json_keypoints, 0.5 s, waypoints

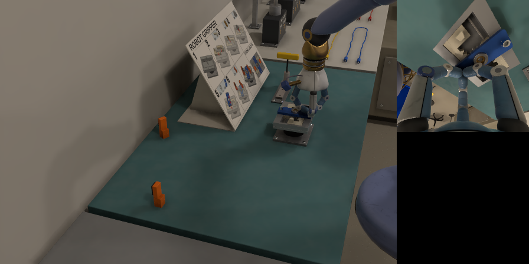R 397 -201 77, -1 -1 -100, 28 -96 0, 3, tips 0 -10 132, 9 4 132, -8 5 132. Camera 235 1071 817, 32 -78 -54, -94 -35 -4
{"arm": {"points": [398.2, -199.9, 196.9, 393.8, -189.6, 76.9, 400.4, -211.9, 77.0], "thumb": [0.0, -9.8, 132.0], "index": [9.0, 3.9, 132.0], "middle": [-7.9, 4.9, 132.2]}}

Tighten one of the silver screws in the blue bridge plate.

{"arm": {"points": [399.5, -200.1, 196.8, 405.3, -193.8, 76.7, 390.7, -207.5, 77.0], "thumb": [0.0, -3.9, 128.2], "index": [1.0, 0.4, 126.4], "middle": [-0.7, 0.4, 126.5]}}
